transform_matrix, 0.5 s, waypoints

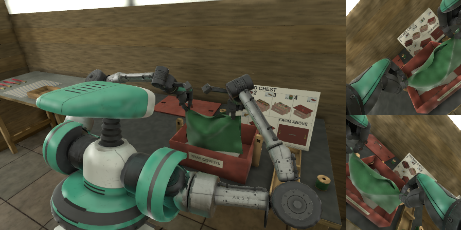R 458 -284 1098, 17 3 -99, 97 19 17, 0, tips 16 43 123, 16 59 124, 6 44 65, -10 42 58, -22 41 52. L 457 -86 1098, 17 -3 -98, -97 16 -17, 0, tips 15 -39 123, 16 -54 124, 7 -44 66, -10 -42 58, -21 -41 53. Base. Camera -276 -453 1499, 76 46 -47, 49 -87 -6
right matrix: -0.192 0.967 0.166 0.458 0.981 0.190 0.026 -0.284 -0.006 0.168 -0.986 1.098; gripper: 0.000; thumb: 0.016 0.043 0.123; index: 0.016 0.059 0.124; middle: 0.006 0.044 0.065; ring: -0.010 0.042 0.058; little: -0.022 0.041 0.052
left matrix: -0.162 -0.972 0.172 0.457 -0.987 0.160 -0.026 -0.086 -0.003 -0.174 -0.985 1.098; gripper: 0.000; thumb: 0.015 -0.039 0.123; index: 0.016 -0.054 0.124; middle: 0.007 -0.044 0.066; ring: -0.010 -0.042 0.058; little: -0.021 -0.041 0.053
base: 0.000 0.000 0.000

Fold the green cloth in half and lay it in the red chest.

right matrix: -0.192 0.967 0.166 0.469 0.981 0.190 0.026 -0.284 -0.006 0.168 -0.986 1.008; thumb: 0.016 0.044 0.123; index: 0.016 0.057 0.123; middle: 0.006 0.044 0.064; ring: -0.010 0.042 0.057; little: -0.021 0.041 0.052
left matrix: -0.162 -0.972 0.170 0.468 -0.987 0.160 -0.025 -0.085 -0.003 -0.172 -0.985 1.007; thumb: 0.015 -0.041 0.122; index: 0.016 -0.051 0.123; ring: -0.010 -0.042 0.059
